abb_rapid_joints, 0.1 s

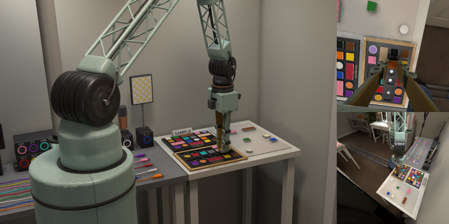R joints -31 51 110 0 18 32, 652 378 55, 0 0 -100, -1 -100 0, 27. Torso joints 226. Base. Camera -183 -1168 795, 34 88 -32, 93 -37 -4
MoveAbsJ [-31.3,51.3,110.3,0.4,18.2,31.5], vmax, fine, tool0;
g_MoveTo 26.7;
Set_torso [226.0];
Set_base [0.0,0.0,0.0];

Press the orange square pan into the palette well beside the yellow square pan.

MoveAbsJ [-31.3,51.3,110.2,0.4,18.4,31.5], vmax, fine, tool0;
g_MoveTo 17.4;
Set_base [0.0,-0.1,0.0];
